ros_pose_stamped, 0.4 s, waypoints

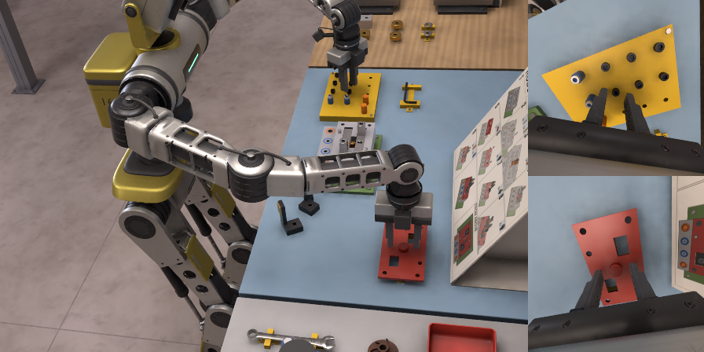R 601 -251 924, 0 0 -100, 100 0 0, 42. L 414 313 931, 0 1 -100, 54 84 0, 28. Base. Camera 670 -1291 2017, -24 72 -65, 97 22 -12
right_pose: {position: {x: 0.6010, y: -0.2509, z: 0.9240}, orientation: {x: 0.706, y: 0.708, z: -0.001, w: 0.000}}
right_gripper: {position: 0.0423}
left_pose: {position: {x: 0.4140, y: 0.3134, z: 0.9311}, orientation: {x: -0.281, y: -0.960, z: -0.003, w: 0.003}}
left_gripper: {position: 0.0278}
base: {forward: 0.0000, left: 0.0000, turn_left: 0.000}

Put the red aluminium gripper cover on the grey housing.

right_pose: {position: {x: 0.6013, y: -0.2508, z: 0.9135}, orientation: {x: 0.706, y: 0.709, z: -0.001, w: 0.001}}
left_pose: {position: {x: 0.4139, y: 0.3134, z: 0.9312}, orientation: {x: -0.281, y: -0.960, z: -0.003, w: 0.003}}
